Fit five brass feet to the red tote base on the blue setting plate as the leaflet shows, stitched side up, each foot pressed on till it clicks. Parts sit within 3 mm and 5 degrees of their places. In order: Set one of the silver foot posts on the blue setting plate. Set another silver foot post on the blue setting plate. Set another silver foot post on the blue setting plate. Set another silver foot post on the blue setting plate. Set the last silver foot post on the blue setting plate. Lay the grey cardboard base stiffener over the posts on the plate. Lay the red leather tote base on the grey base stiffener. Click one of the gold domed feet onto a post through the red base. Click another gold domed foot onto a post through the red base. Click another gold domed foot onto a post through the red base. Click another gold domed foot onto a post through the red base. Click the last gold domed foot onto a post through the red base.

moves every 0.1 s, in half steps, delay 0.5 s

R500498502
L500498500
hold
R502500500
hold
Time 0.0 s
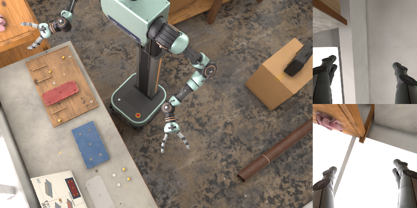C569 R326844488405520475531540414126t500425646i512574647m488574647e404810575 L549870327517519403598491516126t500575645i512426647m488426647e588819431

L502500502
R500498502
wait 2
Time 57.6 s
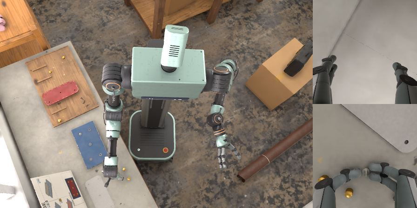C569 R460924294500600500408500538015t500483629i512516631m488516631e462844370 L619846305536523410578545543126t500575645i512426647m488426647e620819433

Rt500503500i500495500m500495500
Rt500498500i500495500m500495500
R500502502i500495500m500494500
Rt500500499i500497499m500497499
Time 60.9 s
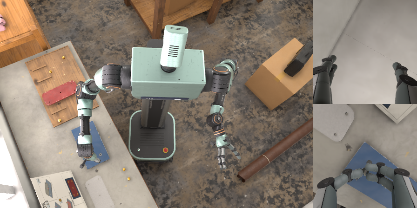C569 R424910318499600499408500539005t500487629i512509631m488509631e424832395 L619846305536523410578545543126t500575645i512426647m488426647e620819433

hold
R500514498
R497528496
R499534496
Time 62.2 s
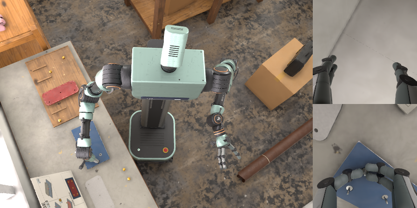C569 R423920318500600500408500538005t500487629i512509631m488509631e428835393 L619846305536523410578545543126t500575645i512426647m488426647e620819433

hold
Rm500498499
Rt500500499i500502499m500502499
Rt500495500i500507500m500507500
R500500502t500493501i500509500m500508500
Rt500494501m500508501
Rt500496501i500505501m500507501
hold
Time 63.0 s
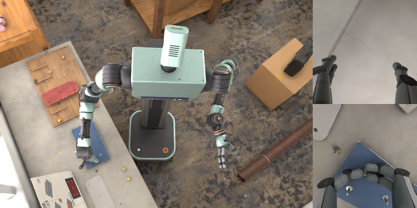C569 R423920318500600500408500538005t500487629i512510630m488510630e428835393 L619846305536523410578545543126t500575645i512426647m488426647e620820433

Ri500501500
Rt500498500
hold
hold
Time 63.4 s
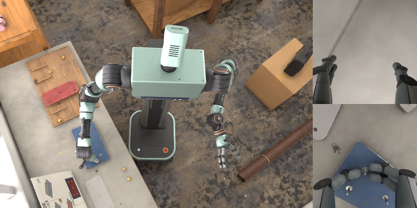C569 R423920318500600500408500538019t500482629i512517630m488518630e428835393 L619846305536523410578545543126t500575645i512426647m488426647e620820433

Rt500500501
Rt500501500
R500492500t500499502i500502502m500504502
R500476500t500489511i500512510m500513510
R502458500498496502500t500477515i500526515m500522514
R502446498493486505500t500472513i500528513m500524513
R507438489489476508500t500480506m500515506
R513436474487470510500m500509503
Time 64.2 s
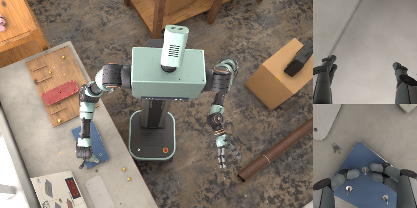C569 R423920318500600500408500538023t500480630i512519631m488521631e428835393 L619846305536523410578545543126t500575645i512426647m488426647e620820433

R519442459485466510500m500504500
R525456446484466512500m500503500
R528472438482466513500
R529482433482468513500
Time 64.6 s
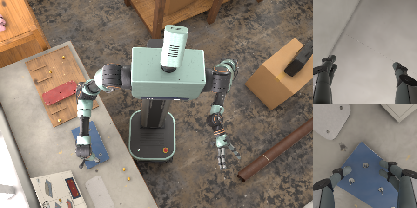C569 R424909316496600494404498527079t500451647i512548647m488546646e424832397 L619846305536523410578545543126t500575645i512426647m488426647e620820433

R529488431483468510500
R531496429487466510500
R532500423491464509500
R533504421495462509500
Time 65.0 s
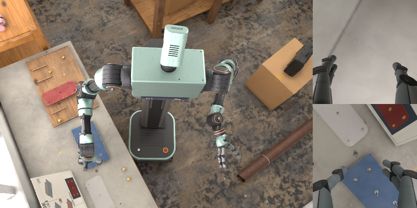C569 R428901306491598483401492507082t500450646i512549647m488549646e427834395 L619846305536523410578545543126t500575645i512426647m488426647e620820433

R533506419497462508500
R531512421499464508500
R525514436499470508500
R520514455499476506500
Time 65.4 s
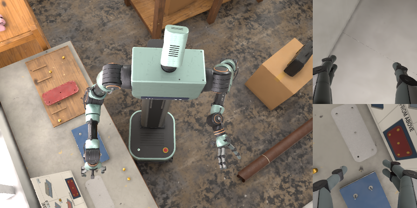C569 R434900291490595471402485484082t500450646i512549647m488549646e437840387 L619846305536523410578545543126t500575645i512426647m488426647e620820433

R511510476499486504500
R503504492498494500500
R500500500
hold
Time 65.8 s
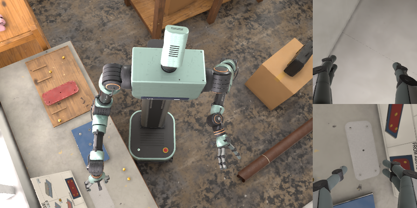C569 R441903274492594468411479459082t500450646i512549647m488549646e447843373 L619846305536523410578545543126t500575645i512426647m488426647e620820433

hold
hold
R497512490512500498500
R495528480524500497500
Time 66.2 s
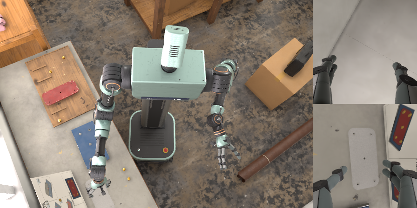C569 R442904271493594467414478455082t500450646i512549647m488549646e449842370 L619846305536523410578545543126t500575645i512426647m488426647e620819433

R496536470531500494500
R496540470533500493500
R497538476529500494500
R498540484525500494500
R499538494518500498500
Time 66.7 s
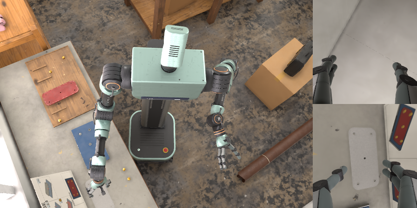C569 R441906271494596472413481454082t500450646i512549647m488549646e450841363 L619846306536523410578545543126t500575645i512426647m488426647e620820433

R500528500
R501518504502500500500
hold
hold
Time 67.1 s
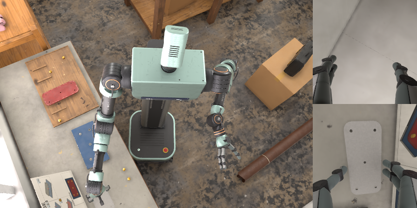C569 R441915265498600494413495451082t500450646i512549647m488549646e452833343 L619846305536523410578545543126t500575645i512426647m488426647e620819433

hold
Rt500504500i500497500m500496500
Rt500506499i500495500m500494500
hold
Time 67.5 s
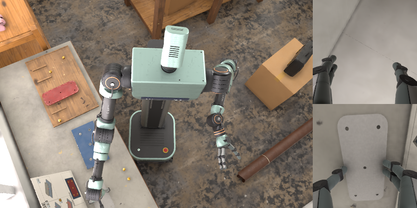C569 R441920265499600499413499451083t500450645i512549647m488549646e453828336 L619846305536523410578545543126t500575645i512426647m488426647e620819434

Rt500504500i500499500m500499500
Rt500501501i500498500m500497500
Rt500508500i500493500m500492500
Rt500514500i500487500m500487500
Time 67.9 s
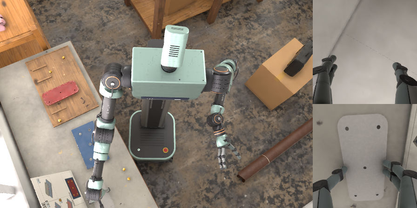C569 R441920264499600499413499451080t500451645i512549646m488549646e453828336 L619846305536523410578545543126t500575645i512426647m488426647e620820433

Rt500517499i500485500m500485500
Rt500518499m500484500
Ri500485499m500484499
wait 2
R501490504
R501472504
R498446502496502501500
R497432508492502501500
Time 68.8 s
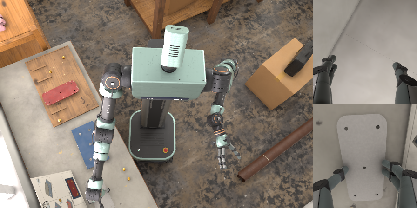C569 R441920264499600499413499451078t500453646i512548647m488548647e453828336 L619846305536523410578545543126t500575645i512426647m488426647e620819433

R495430523486500502500
R493440535482500504500
R489446550478502505500
R483456569475502506500
R476468590475500508500
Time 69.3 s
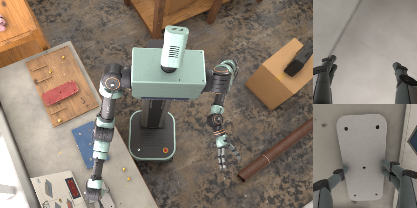C569 R441913264499600498413498452078t500452646i512547647m488547647e452833344 L619846305536523410578545543126t500575645i512426647m488426647e620819434

R474482607479500509500
R474490607487502508500
R475496609495502507500
R476498602505502503500
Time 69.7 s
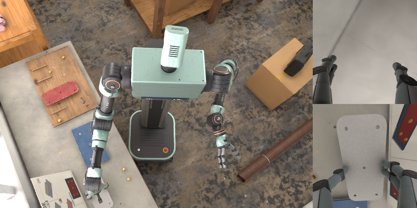C569 R439900272496599484412489453078t500452646i512547647m488547646e446840364 L619846305536523410578545543126t500575645i512426647m488426647e620819433

R474502603514502498500
R472504603522502495500
R472510601525502492500
R475520596527502490500
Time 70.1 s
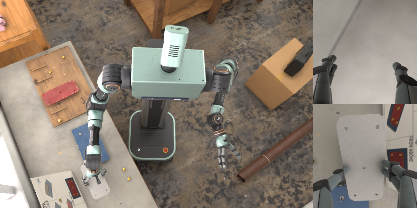C569 R434897292490595472413477456078t500452646i512547647m488547646e434839391 L619846305536523410578545543126t500575645i512426647m488426647e620820433

R478534586525502490500
R480544571521502491500
R487544550513500492500
R494534527507500495500
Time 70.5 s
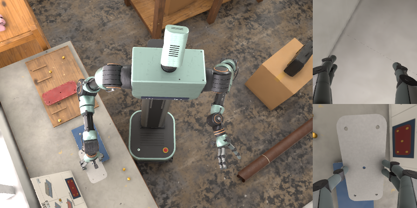C569 R428898314490598482412483455078t500452646i512547647m488547647e419828403 L619846305536523410578545543126t500575645i512426647m488426647e620820433

R498518512504500497500
hold
hold
R501498504
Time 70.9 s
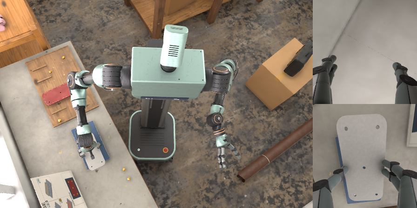C569 R424906332498600498411497454078t500452646i512547647m488547646e414822407 L619846305536523410578545543126t500575645i512426647m488426647e620819433

R494500515
R486504528
R481508535502500500500
R483508535
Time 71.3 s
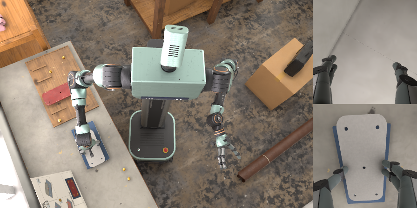C569 R423909333499600500411499454078t500452646i512547647m488547647e415822407 L619846305536523410578545543126t500575645i512426647m488426647e620819433

R489510524
R495510511
R500510502
R502510500
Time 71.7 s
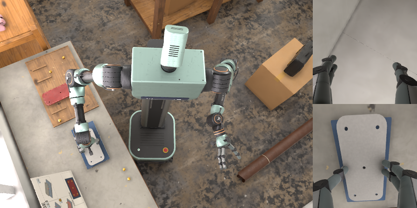C569 R421910339499600501411499454078t500452646i512547647m488547647e412818409 L619846305536523410578545543126t500575645i512426647m488426647e620820433

R502510500
R502512500
R500512500
R500510500
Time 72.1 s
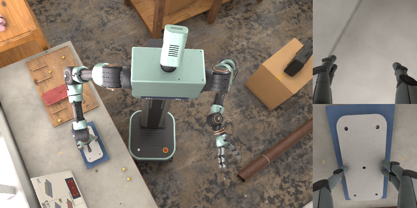C569 R419912341499600501411499454078t500452646i512547647m488547647e412817410 L619846306536523410578545543126t500575645i512426647m488426647e620820433

hold
hold
R500500502
hold
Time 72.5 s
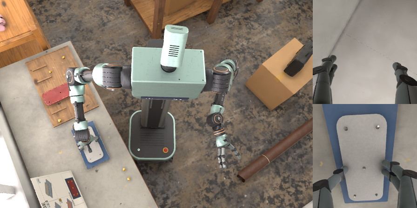C569 R420915341499600501411499454078t500452646i512547647m488547646e414820411 L619846305536523410578545543126t500575645i512426647m488426647e620820433

Rt500514499i500489500m500489500
Rt500505500i500496500m500496500
Rt500499500i500501500m500501500
Rt500498500i500502500m500503500
Rt500497500i500503500
Rm500502500
hold
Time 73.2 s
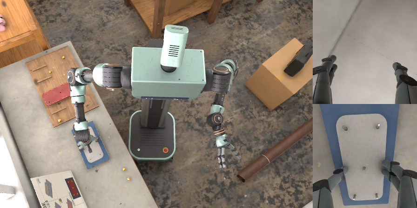C569 R419916341499600501411499454079t500452646i512548647m488548647e415820411 L619846305536523410578545543126t500575645i512426647m488426647e620820433

Rt500498500i500502500
hold
Ri500501500
hold
R502496500t500494500i500504500m500504500
R502486500t500484499i500512500m500512500
R500474500t500485499i500510500
R498466500497506505500t500493500
R498462500491512507500
R496462501487518510500t500502501i500501500
R492462497486522512500t500502500
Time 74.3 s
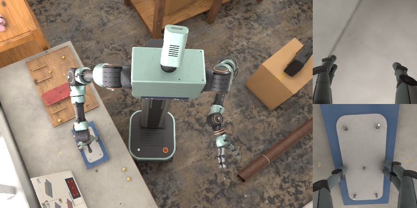C569 R420915341499600501411499454088t500446646i512552647m488551647e414820411 L619846305536523410578545543126t500575645i512426647m488426647e620820433

R483466494484526512500t500501500
R477470491484528512500
R468474488485530510500
R464480485487530506500
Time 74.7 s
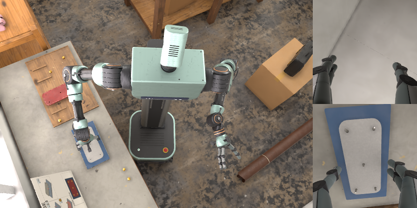C569 R419909341495600497409494459108t500436646i512561647m488561647e408812412 L619846305536523410578545543126t500575645i512426647m488426647e620820433

R460486485486530504500
R462492485488528504500
R470496488492522503500
R479498491496516501500
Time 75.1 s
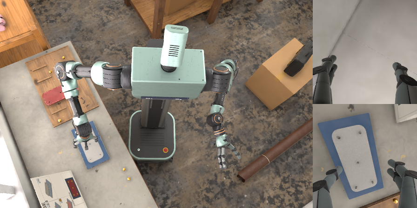C569 R415902339485598488404483478107t500438646i512561647m488561647e401803411 L619846306536523410578545543126t500575645i512426647m488426647e620820433

R490498497
hold
hold
hold
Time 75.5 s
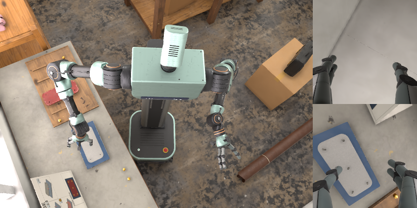C569 R407900336480596483402479500107t500438646i512561647m488561647e397797407 L619846305536523410578545543126t500575645i512426647m488426647e620820433

B498500497
B495501487
B489501472
B484503457
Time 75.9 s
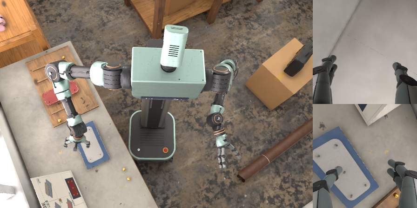C569 R405900335479596483402479505107t500437646i512561647m488561647e396796406 L619846305536523410578545543126t500575645i512426647m488426647e620820433

B479503445
B476505434
B473505427
B472506424
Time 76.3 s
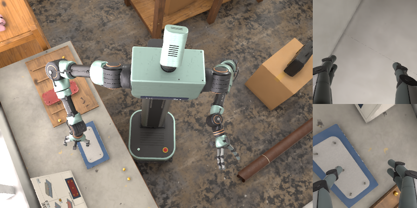C569 R403900341478596484403479508107t500437646i512561647m488561647e397797413 L616846303533523408580545540126t500575645i512426647m488426647e621819432

B471505424
B473505428
B475505433
B479504442
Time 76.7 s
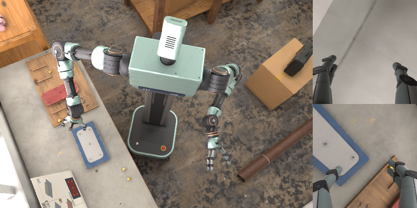C569 R396900375476596488405479525107t500437646i512561647m488561647e403796445 L599846299516523404586545525126t500575645i512426647m488426647e627819424

B483503454
B489502469
B494501484
hold
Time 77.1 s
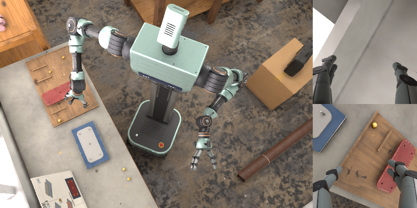C569 R396900418474596494414479546107t500437646i512561647m488561647e417796481 L576846298494523403589545505126t500575645i512426647m488426647e632820414

hold
hold
hold
hold
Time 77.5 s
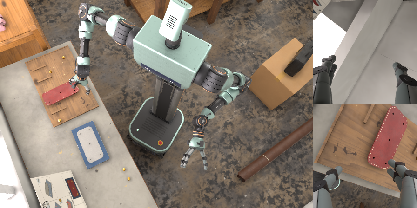C569 R399899432473596496418479553107t500437646i512561647m488561647e426796497 L569846299486523404589545498126t500575645i512426647m488426647e634820409

R488498502498506500500
R471498498496514501500
R451500495492524503500
R438502492490532503500
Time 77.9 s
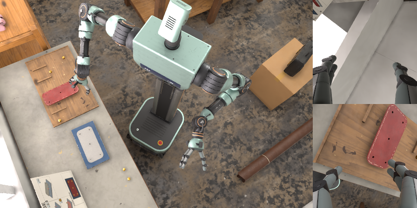C569 R398900431473596496418479553107t500437646i512561647m488561647e426797497 L569846298486523404589545498126t500575645i512426647m488426647e634820409

R432502493488536504500
R430500493488536504500
R431500495488534504500
R437500495490532503500
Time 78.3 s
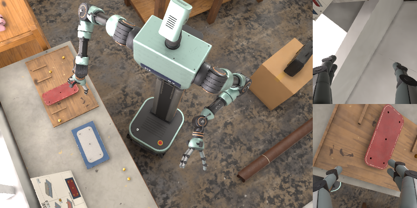C569 R391900431472596496425481563107t500437646i512561647m488561647e425797495 L569846298486523404589545498126t500575645i512426647m488426647e634819409

R451500495492524501500
R465500497494518501500
R482498499496510503500
hold
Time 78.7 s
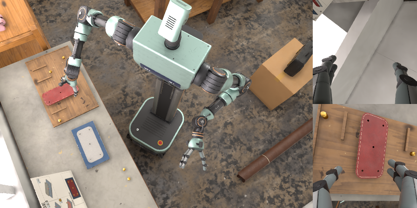C569 R378900430469595496441485580107t500437646i512561647m488561647e424801492 L569846298486523404589545498126t500575645i512426647m488426647e634819409

hold
hold
hold
hold
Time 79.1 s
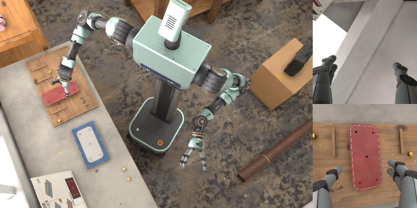C569 R370901429468595496453488588107t500437646i512561647m488561647e424804490 L569846298486523404589545498126t500575645i512426647m488426647e634819409

R494508499501498490500
R486518498499498480500
R477528497498498474500
R475530495498498470500
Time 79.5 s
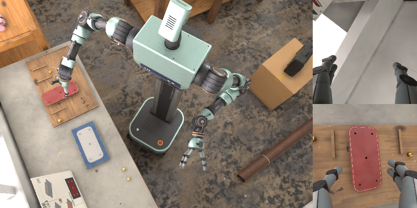C569 R370900429468595496453488587107t500437646i512561647m488561647e424804490 L569846298486523404589545498126t500575645i512426647m488426647e634820409

R475534495498496468500
R479534495498496468500
R487534496499496476500
R495534497500498486500
R500528500499500494500
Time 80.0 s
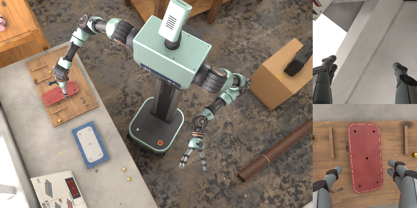C569 R367905429481598495451495587107t500437646i512561647m488561647e425812483 L569846298486523404589545498126t500575645i512426647m488426647e634819409

R502518502
hold
hold
hold
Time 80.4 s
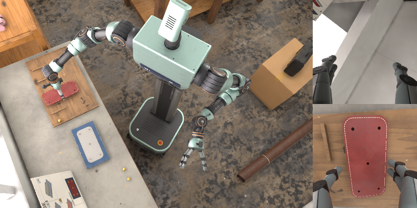C569 R363914428502600493449507586107t500437646i512561647m488561647e424820468 L569846298486523404589545498126t500575645i512426647m488426647e634819409

hold
Rt500504500i500496500m500496500
R502500500500500500500t500505500i500495500m500495500
R502500500i500495500m500495500
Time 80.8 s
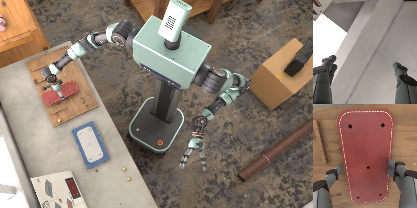C569 R363916428503600493449508586107t500437646i512562647m488561647e424821466 L569846298486523404589545498126t500575645i512426647m488426647e634819409

Ri500495500m500494500
Rt500497500i500495500m500494500
Ri500494500m500499500
Rt500506501i500496501m500496501
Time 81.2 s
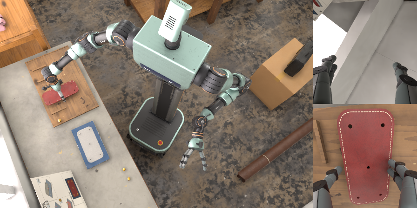C569 R363916428503600493449507586104t500439646i512560647m488560646e424821466 L569846298486523404589545498126t500575645i512426647m488426647e634820409

Rt500515501i500493501m500492501
Rt500521501i500488501m500487501
Rt500519501i500486501m500486501
Rt500519501i500484501m500484501
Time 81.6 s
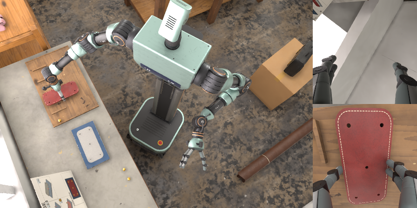C569 R363916428503600493449507586100t500439646i512556646m488556646e424821465 L569846298486523404589545498126t500575645i512426647m488426647e634820409

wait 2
R500484502
R500468500500498500500
R500446498501494504500
R505436493501490510500
R515432478500482518500
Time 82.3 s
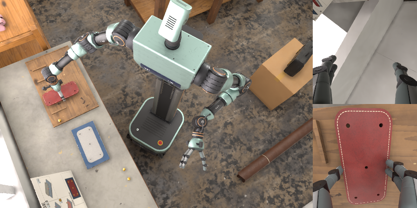C569 R363916428503600493449507586098t500441646i512556646m488556646e424821465 L569846298486523404589545498126t500575645i512426647m488426647e634820409

R524442458501476522500
R532458443501474524500
R533472433499472524500
R534484427500472526500
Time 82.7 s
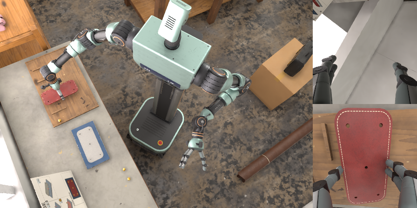C569 R363907427500600494446505584098t500441646i512556647m488556647e422816473 L569846298486523404589545498126t500575645i512426647m488426647e634820409

R534492427499472524500
R538496422499472522500
R539496420500470516500
R544498411499466510500
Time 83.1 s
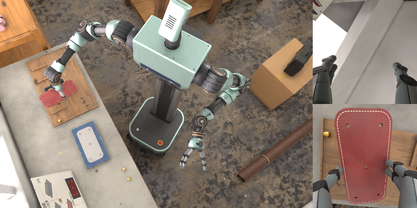C569 R369898415482598492430493571098t500441646i512556647m488556647e424813479 L569846298486523404589545498126t500575645i512426647m488426647e634820409

R548498407501462504500
R552498406502462502500
R554498408502462502500
R558498411502464502500
